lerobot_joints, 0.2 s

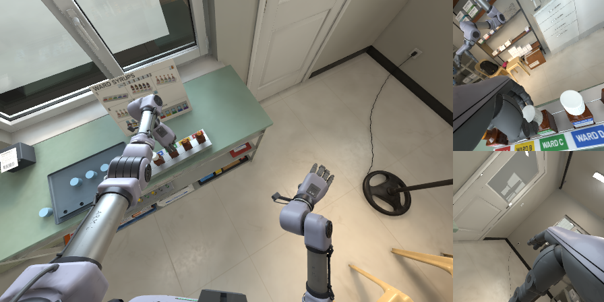R joints -26 7 135 139 58 -140, 390 -304 244, 37 -38 -85, 75 -42 52, 96, tips 15 -12 123, 26 105 124, 5 106 125, -16 106 122, -40 102 103. L joints 47 11 33 32 -107 -136, 509 321 135, 0 0 -100, 63 78 0, 30, tips 14 -25 124, 22 -69 125, 5 -69 125, -12 -43 56, -28 -40 51. Torso joints 609. Base. Camera 216 6 916, 36 4 -93, 10 -99 0
{"right_j1.pos": -25.7, "right_j2.pos": 7.2, "right_j3.pos": 134.8, "right_j4.pos": 139.3, "right_j5.pos": 57.6, "right_j6.pos": -139.6, "right_grip.pos": 100, "right_thumb_x.pos": 15.0, "right_thumb_y.pos": -12.1, "right_thumb_z.pos": 123.1, "right_index_x.pos": 25.9, "right_index_y.pos": 105.4, "right_index_z.pos": 124.4, "right_middle_x.pos": 5.0, "right_middle_y.pos": 106.3, "right_middle_z.pos": 125.3, "right_ring_x.pos": -16.1, "right_ring_y.pos": 106.2, "right_ring_z.pos": 121.7, "right_little_x.pos": -39.7, "right_little_y.pos": 102.0, "right_little_z.pos": 103.2, "left_j1.pos": 46.6, "left_j2.pos": 10.6, "left_j3.pos": 32.7, "left_j4.pos": 32.2, "left_j5.pos": -107.4, "left_j6.pos": -136.4, "left_grip.pos": 31, "left_thumb_x.pos": 14.1, "left_thumb_y.pos": -24.5, "left_thumb_z.pos": 123.9, "left_index_x.pos": 22.5, "left_index_y.pos": -69.2, "left_index_z.pos": 124.9, "left_middle_x.pos": 5.0, "left_middle_y.pos": -69.0, "left_middle_z.pos": 125.0, "left_ring_x.pos": -11.8, "left_ring_y.pos": -43.3, "left_ring_z.pos": 55.9, "left_little_x.pos": -27.7, "left_little_y.pos": -39.9, "left_little_z.pos": 51.0, "t1.pos": 608.5, "forward.pos": 0.0, "left.pos": 0.0, "turn_left.pos": 0.0}

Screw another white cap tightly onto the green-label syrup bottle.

{"right_j1.pos": -25.8, "right_j2.pos": 7.2, "right_j3.pos": 134.9, "right_j4.pos": 139.2, "right_j5.pos": 57.6, "right_j6.pos": -139.6, "right_grip.pos": 100, "right_thumb_x.pos": 15.0, "right_thumb_y.pos": -12.0, "right_thumb_z.pos": 123.1, "right_index_x.pos": 25.9, "right_index_y.pos": 105.4, "right_index_z.pos": 124.4, "right_middle_x.pos": 5.0, "right_middle_y.pos": 106.3, "right_middle_z.pos": 125.3, "right_ring_x.pos": -16.1, "right_ring_y.pos": 106.2, "right_ring_z.pos": 121.8, "right_little_x.pos": -39.7, "right_little_y.pos": 102.0, "right_little_z.pos": 103.2, "left_j1.pos": 39.1, "left_j2.pos": 13.4, "left_j3.pos": 46.7, "left_j4.pos": 41.8, "left_j5.pos": -106.7, "left_j6.pos": -119.8, "left_grip.pos": 32, "left_thumb_x.pos": 15.1, "left_thumb_y.pos": -24.5, "left_thumb_z.pos": 123.9, "left_index_x.pos": 22.5, "left_index_y.pos": -71.2, "left_index_z.pos": 124.9, "left_middle_x.pos": 5.0, "left_middle_y.pos": -70.0, "left_middle_z.pos": 125.0, "left_ring_x.pos": -11.6, "left_ring_y.pos": -42.6, "left_ring_z.pos": 55.7, "left_little_x.pos": -27.5, "left_little_y.pos": -39.9, "left_little_z.pos": 50.9, "t1.pos": 608.5, "forward.pos": 0.0, "left.pos": 0.0, "turn_left.pos": 0.0}
